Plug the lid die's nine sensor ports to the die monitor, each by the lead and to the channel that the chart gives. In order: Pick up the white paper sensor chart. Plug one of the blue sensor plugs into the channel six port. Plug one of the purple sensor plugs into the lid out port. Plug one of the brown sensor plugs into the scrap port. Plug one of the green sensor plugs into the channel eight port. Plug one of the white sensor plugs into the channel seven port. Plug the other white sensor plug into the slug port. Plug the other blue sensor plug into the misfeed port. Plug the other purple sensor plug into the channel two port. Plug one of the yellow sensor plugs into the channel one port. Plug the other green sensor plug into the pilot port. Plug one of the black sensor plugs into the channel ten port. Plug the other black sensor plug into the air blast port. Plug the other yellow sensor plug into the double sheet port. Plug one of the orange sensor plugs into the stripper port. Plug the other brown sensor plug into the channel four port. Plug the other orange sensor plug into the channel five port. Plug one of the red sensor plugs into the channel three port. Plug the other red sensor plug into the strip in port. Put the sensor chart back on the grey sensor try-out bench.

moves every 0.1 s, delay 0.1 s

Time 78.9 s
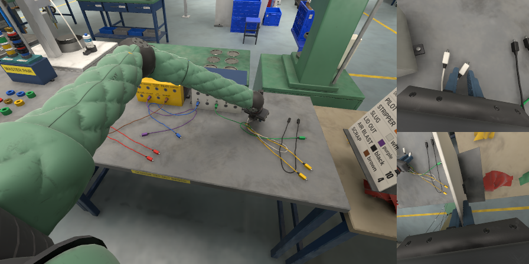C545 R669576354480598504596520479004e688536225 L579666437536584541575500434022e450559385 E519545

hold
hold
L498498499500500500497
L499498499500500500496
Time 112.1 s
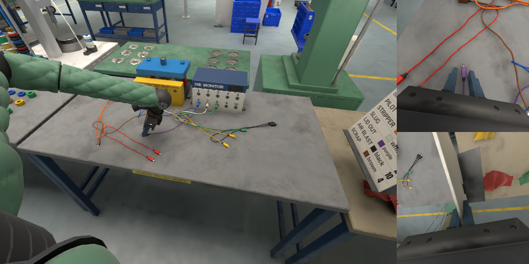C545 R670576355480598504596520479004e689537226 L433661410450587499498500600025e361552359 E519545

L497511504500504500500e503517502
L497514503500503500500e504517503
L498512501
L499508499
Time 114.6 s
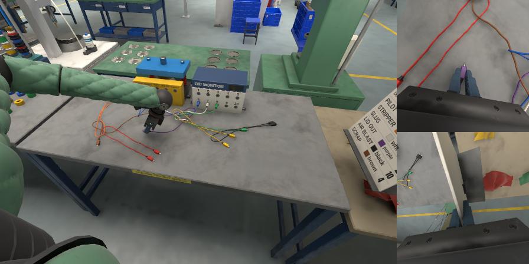C545 R670576355480598504596520479004e689536225 L437659412453588506514501599012e360555358 E519545

L538458512499527496500e515481511
L543466517499530497500
L546474521499531497500
L549482526500533498500
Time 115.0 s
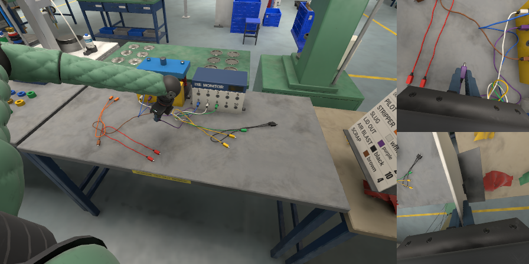C545 R670576355480598504596520479004e689536226 L453645418463590521551501586012e363548361 E519545

L548489528500532498500e532494520
L548495530501532498500e533496520
L549498531501533498500e535498520
L548500531502532499500e535500519
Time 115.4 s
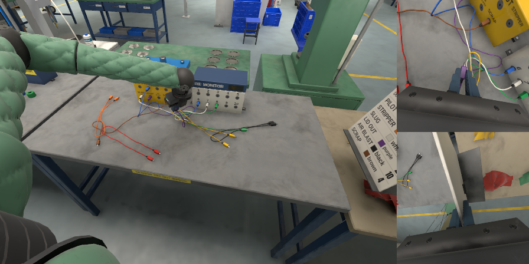C545 R670576355480598504596520479004e689536225 L473641429477591534584500555012e373545367 E519545

L548501531503532499500e535503518
L548500530503532499500e535504517
L548500531504532500500e534506516
L545500529505529500500e534506515
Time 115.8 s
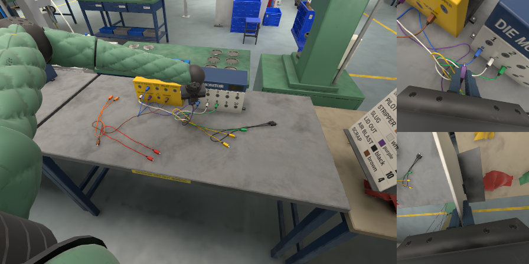C545 R670576355480598504596520479004e689536225 L494641442496590543599499512012e385544373 E519545

L538501524505524500500e531508513
L528500518505517500500e528506511
L518500512503510500500
L507498506502505499500
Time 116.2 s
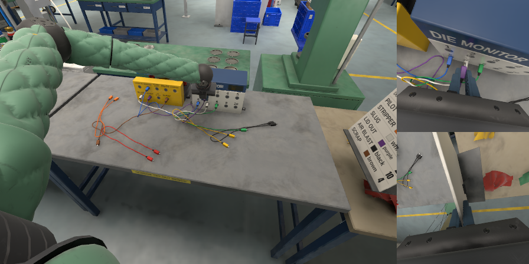C545 R670576354480598504596520479004e688535225 L509642451509587549598501482012e395545377 E519545

L501498501
L498499499
hold
hold
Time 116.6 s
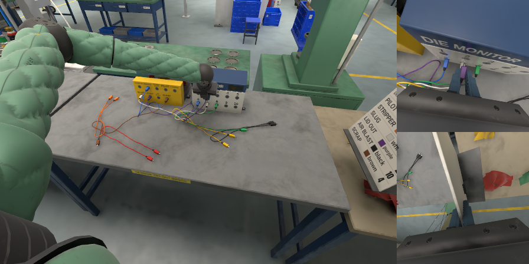C545 R670576354480598504596520479004e688536225 L510641453511586549598500479012e396545377 E519545

L500499501499499500500
L500499504
L501499507499500500500
L500499509
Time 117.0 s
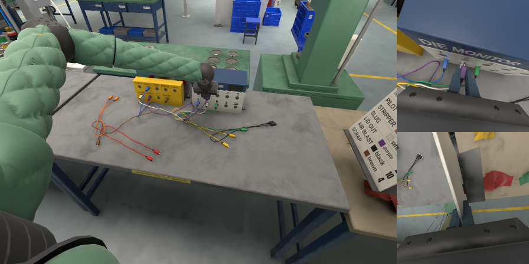C545 R670576355480598504596520479004e688536225 L511642454510587548598500479012e397545378 E519545

L500498509
L501499511
L501499509
hold
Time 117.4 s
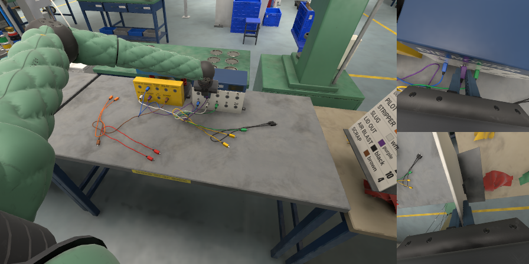C545 R670576355480598504596520479004e689536226 L511641457510588547598500479012e399546379 E519545

hold
hold
L499499500
L498499498
L498499497
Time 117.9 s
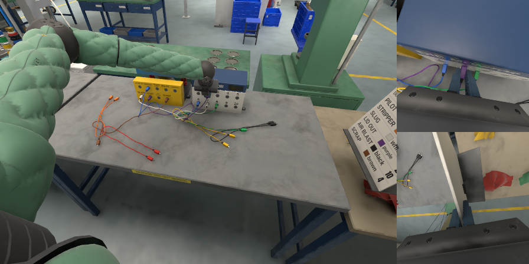C545 R670576355480598504596520479004e688536226 L511641458510588547598500479012e399546379 E519545

hold
hold
L499499497500500500513
hold
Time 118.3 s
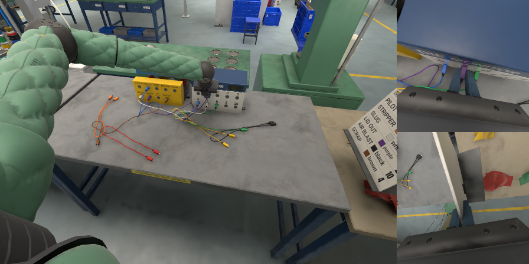C545 R670576354480598504596520479004e688536225 L511641457510587548598500479012e398546378 E519545

hold
hold
L498498499
L499493496499503502500e510496503
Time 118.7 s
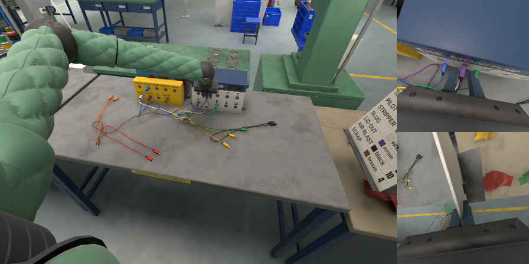C545 R670576354480598504596520479004e688536225 L511641456510587548598500479025e398546378 E519545

L502486491498508504500
L508479480496517507500
L514478469494525510500
L520484459492533512500e516488504
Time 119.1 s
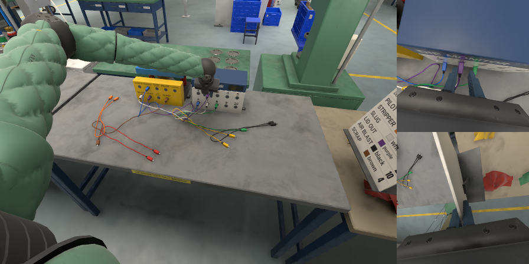C545 R670576354480598504596520479004e688536225 L513637452511589545595505468025e398542378 E519545

L524494454491539513500e522491506
L526502453491542512500e524496507
L526506454492542509500e522504507
L525512455492543507500e523512508
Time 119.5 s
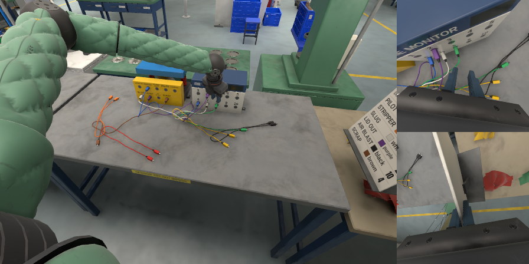C545 R670576355480598504596520479004e688536225 L522634435513595528563513424025e402536379 E519545

L523519457492543505500e523517508
L521528461492542503500e525526509
L519537464493541501500e526534509
L515541470494536499500e521537507
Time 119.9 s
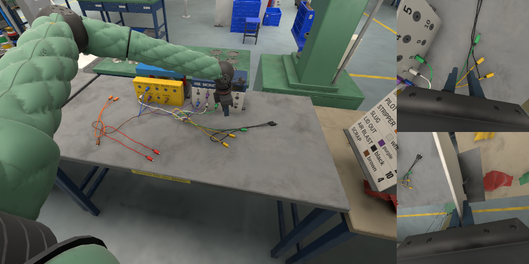C545 R670576355480598504596520479004e688536225 L532642418516598508508507400025e409540381 E519545

L511541476496531498500e520537506
L507531483497523498500e517530504
L504520489498515498500e515522503
L501508495
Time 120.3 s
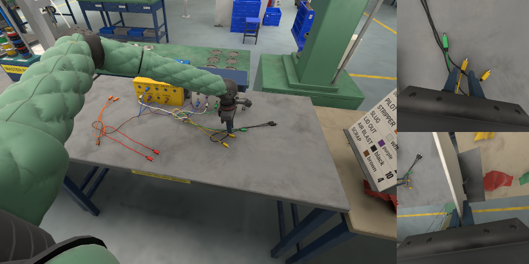C545 R670576355480598504596520479004e688536225 L538658408518598493464500407025e414552383 E519545

L499502497500502499500
hold
L499498499
hold
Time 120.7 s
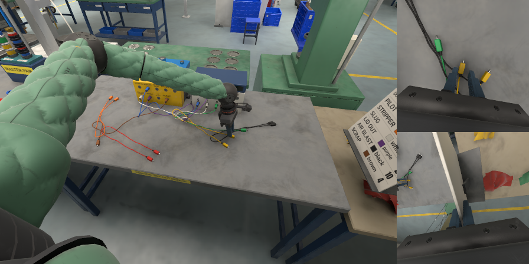C545 R670576354480598504596520479004e688536225 L538661407519598491458500409025e415555383 E519545

hold
L500500499500501500497
L500502499500501500496
L500505499500501500500
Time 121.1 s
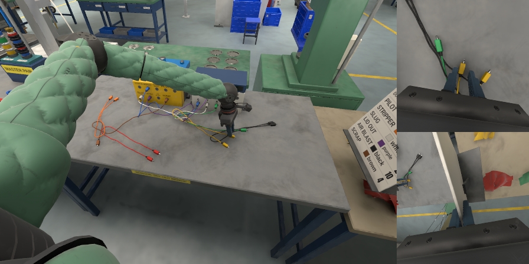C545 R670576355480598504596520479004e688536225 L539662407519598491458500409025e415555383 E519545

L500507499
L499509499
L499509499
L498506500
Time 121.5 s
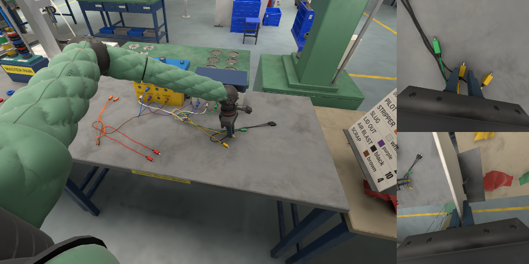C545 R670576355480598504596520479004e688536225 L539665406518598491457500410021e416557383 E519545

hold
hold
L499498499500500500497
hold
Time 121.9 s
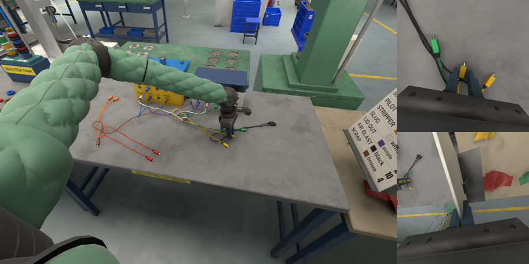C545 R669576355480598504596520479004e688536225 L539667407518598491457500410021e416558383 E519545

hold
L499499499500500499497
hold
L498498499500500500497
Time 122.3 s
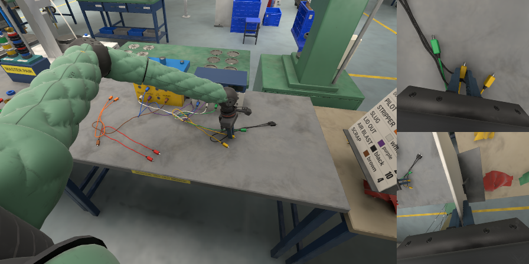C545 R669576355480598504596520479004e688536225 L539667406519598491457500410015e416558383 E519545

hold
L499498499500500500497
L499499499
hold
L498499499500500500496
L498498499500500500508
hold
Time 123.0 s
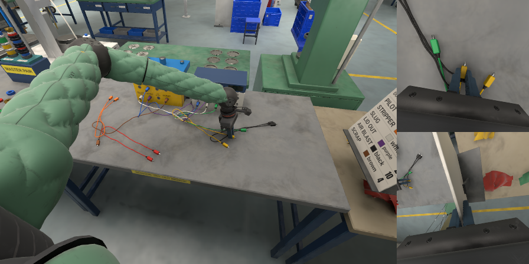C545 R670576355480598504596520479004e688536225 L539667406519598491457499410012e416559383 E519545

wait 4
L497492502501497500490
L494483504501492500500
Re498500510 L490469509500485500500e494485499
L486458512500478500500e490478498
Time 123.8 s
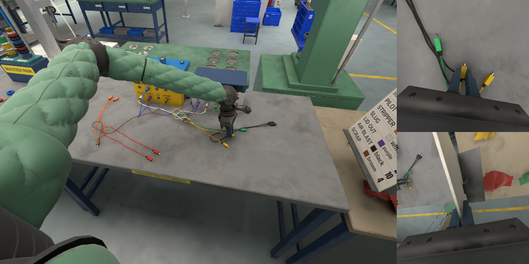C545 R669576354480598504596520479004e688536225 L538664407519598492462500408013e414557383 E519545

Re499504511 L483449516500473500500e486473496
L480444519501469500500e484472495
L477447522500467500500e484474494
L474452525500466500500e486477494
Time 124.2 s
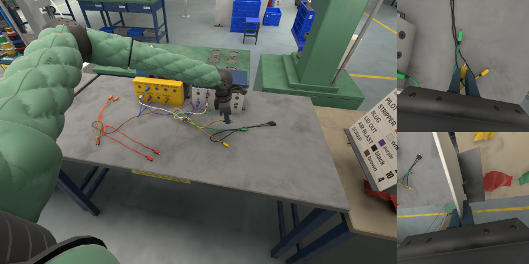C545 R670576354481598504596520479004e688536225 L532645414521598500497501400012e406544381 E519545

L468464530500464500500e487482494
L463474536501462500500e486489494
L458489539501461499500e490496496
L457500541501462499500e492500497
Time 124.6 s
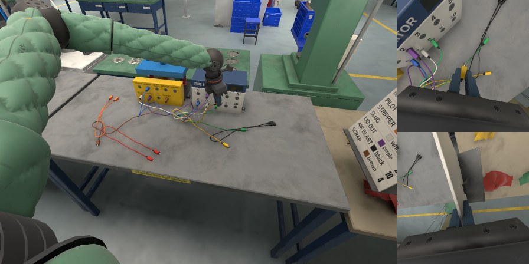C545 R670576355480598504596520479004e688536225 L520630426518598510546501411012e397535377 E519545

L458509540501463499500
L459516540501463499500
L467521537501466499500e508515505
L475522533501471499500e516514508
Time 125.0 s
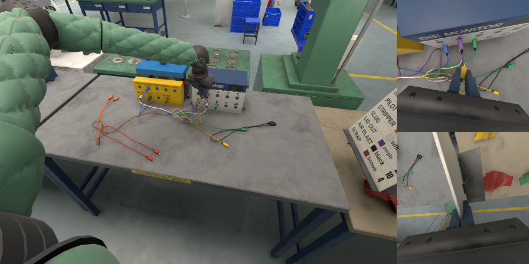C545 R670576355480598504596520479004e689536225 L504633443512597519585500448012e391536375 E519545

L486519525501479500500e520513509
L494514515501487500500e521510509
L499506506e517507507
L500500501501498500500e512507505
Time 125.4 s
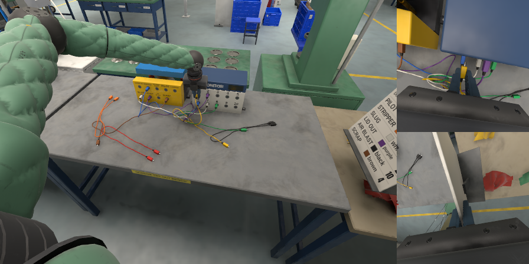C545 R670576354480598504596520479004e689536225 L498641454505597523597500477012e395539376 E519545

Le509508504
hold
hold
L499500502499501500500
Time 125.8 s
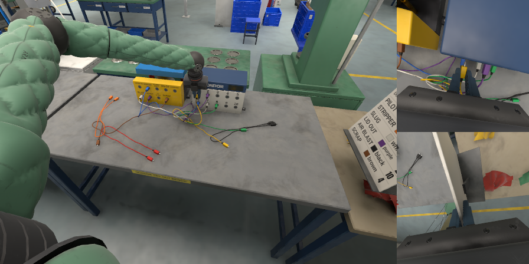C545 R670576354480598504596520479004e689536225 L498642455505597524598500479012e395540377 E519545

L499499504
L500499507499500500500
L500499509
L501499509
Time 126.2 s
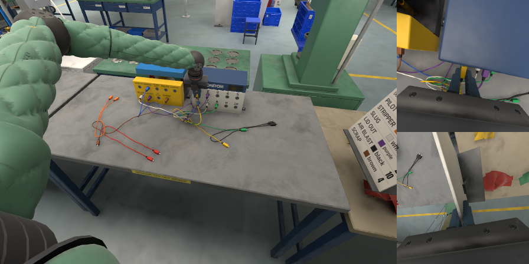C545 R670576354480598504596520479004e689536225 L498642457505597522598500478012e397540377 E519545

L501498510
L501499509
hold
hold
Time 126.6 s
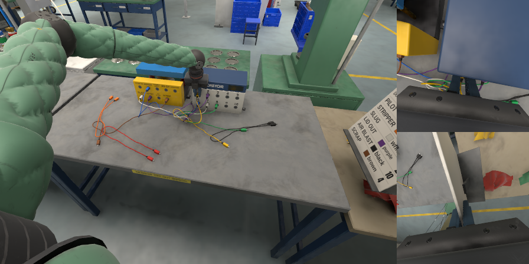C545 R670576355480598504596520479004e689536226 L499642460505598521598500478012e399542379 E519545

hold
L499498500
L498499497e506501502
hold
